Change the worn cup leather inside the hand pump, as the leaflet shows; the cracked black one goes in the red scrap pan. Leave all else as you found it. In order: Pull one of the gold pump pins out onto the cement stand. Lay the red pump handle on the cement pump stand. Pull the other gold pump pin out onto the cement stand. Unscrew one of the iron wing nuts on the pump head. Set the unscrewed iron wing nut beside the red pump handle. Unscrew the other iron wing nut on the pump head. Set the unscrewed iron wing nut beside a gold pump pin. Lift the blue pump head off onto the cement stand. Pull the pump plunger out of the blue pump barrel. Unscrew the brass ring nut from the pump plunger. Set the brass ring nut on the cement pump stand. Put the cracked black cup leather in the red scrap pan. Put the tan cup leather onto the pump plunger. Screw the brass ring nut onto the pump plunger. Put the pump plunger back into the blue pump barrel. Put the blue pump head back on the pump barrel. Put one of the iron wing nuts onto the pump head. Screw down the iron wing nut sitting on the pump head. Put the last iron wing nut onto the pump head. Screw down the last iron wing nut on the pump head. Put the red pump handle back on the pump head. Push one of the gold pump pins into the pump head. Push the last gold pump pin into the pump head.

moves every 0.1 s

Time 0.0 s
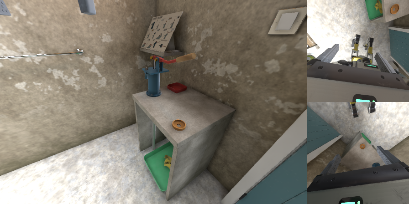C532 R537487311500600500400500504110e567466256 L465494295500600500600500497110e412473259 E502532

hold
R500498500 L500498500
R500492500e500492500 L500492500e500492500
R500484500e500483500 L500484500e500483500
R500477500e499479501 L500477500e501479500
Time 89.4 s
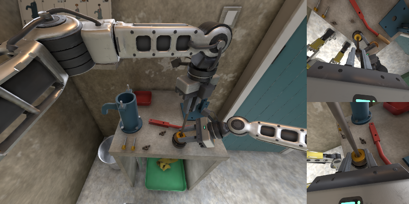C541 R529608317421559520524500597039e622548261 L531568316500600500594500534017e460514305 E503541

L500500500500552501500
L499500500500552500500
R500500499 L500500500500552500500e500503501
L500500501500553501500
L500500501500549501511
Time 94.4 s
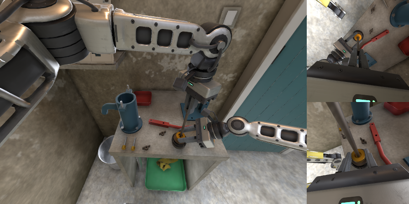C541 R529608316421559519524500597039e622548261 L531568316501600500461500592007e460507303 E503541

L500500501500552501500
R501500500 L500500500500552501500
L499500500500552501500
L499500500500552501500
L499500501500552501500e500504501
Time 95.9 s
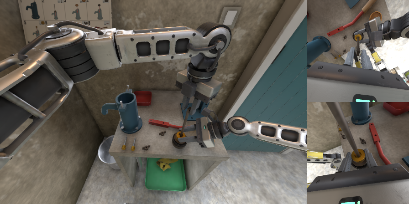C541 R529608317421559520524500597039e622548261 L531568316500600500559500419028e460518306 E503541

hold
hold
L500500499500496500500
L500500500500478500500
L500499500500459500500
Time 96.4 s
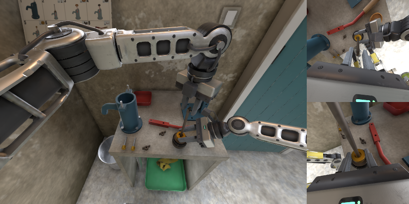C541 R529608317421559520524500597039e622548260 L531568316500600500567500426028e460518306 E503541

L500499500500451500500e499491498
L500500500500449500500
L500500500500448500500
L500500500500449500500
L500500500500449500500
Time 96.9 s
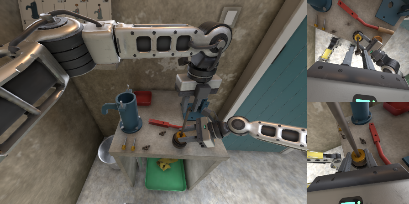C541 R529608317421559520524500597039e622548260 L531568316500600500597500522028e460514305 E503541

L500500500500449500500
L500500500500449500500
L501500500500449500500
L501500500500448500500
L500500499500448500500
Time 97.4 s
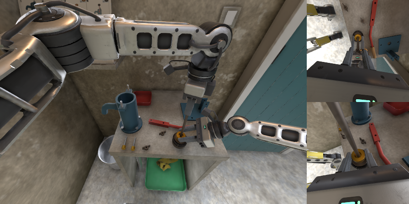C541 R529608317421559520524500597039e622548260 L531568316500600500535500594028e460511304 E503541

L500500500501449500500
L500500500500449500500e500490497
L500500499500449500500
L500500500500449500500
L500500500500449500500
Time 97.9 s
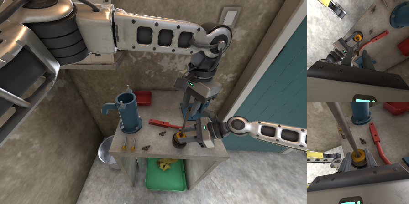C541 R529608317421559520524500597039e622548260 L531568316500600500442500581028e460507303 E503541

L500500500501449500500
L500500500501449500500
L500499500500448500500
L500500500500448500500e503488494
L500500500500449500500
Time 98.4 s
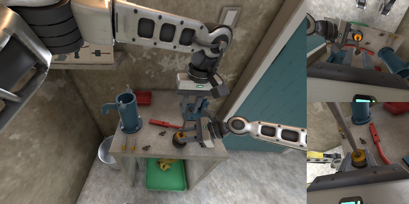C541 R529608317421559520524500597039e622548260 L531568316500600500400500496028e462502300 E503541

L500500500500449500500
L500500500500453500500
L500500500500471500500
L500500500500490500500
hold
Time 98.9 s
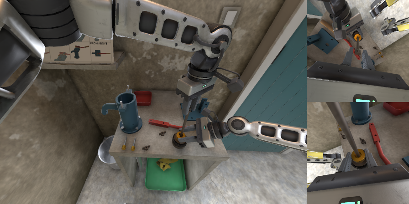C541 R529608317421559520524500597039e622548260 L531568316500600500417500444028e463498298 E503541

hold
L500500500500500500472
hold
hold
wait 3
L500500500500522500500
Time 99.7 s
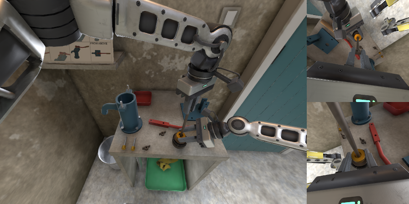C541 R529608317421559520524500597039e622548260 L531568316500600500417500444017e463498298 E503541

L500500500500544500500
R500500500 L500500500500552500500
L500500500500552500500
L500500500500552500500
L500500500500553500500
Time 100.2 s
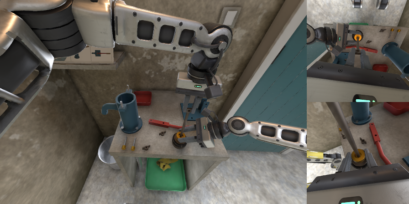C541 R529608316421559520524500597039e622548260 L531568316500600500405500532017e461504301 E503541

L500500500500553500500
L500500500500552500500
L500500500500552500500
L500500501500552500500e500506502
R501500500 L500500501500552501500
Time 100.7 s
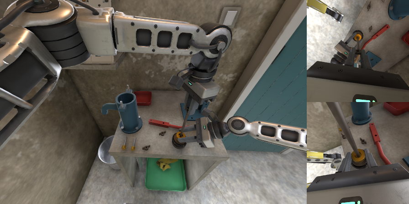C541 R529608316421559520524500597039e622548261 L531568316501600500466500594017e460508303 E503541

L500500500500552501500
L500500500500552500500
L499500500499553500500
L500500501500553500500
R501500500 L500500501500552500500
